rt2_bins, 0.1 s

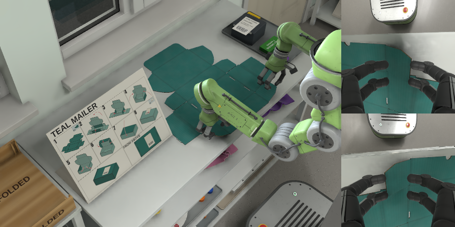R 415 -129 40, 1 25 -97, 3 97 25, 37, tips 18 -29 132, 18 24 131, -18 24 131, -18 -28 131. L 427 198 40, -1 -25 -97, 3 97 -25, 37, tips 18 28 132, 18 -25 131, -18 -25 131, -18 28 132. Base. Camera -204 1071 1370, 46 -46 -76, -71 -70 0

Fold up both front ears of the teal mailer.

0 128 136 135 128 128 128 196 128 129 128 128 128 128 128 128 128 128 128 128 127 119 135 128 128 128 194 128 129 128 128 129 127 128 129 127 128 128 128 128 128 128
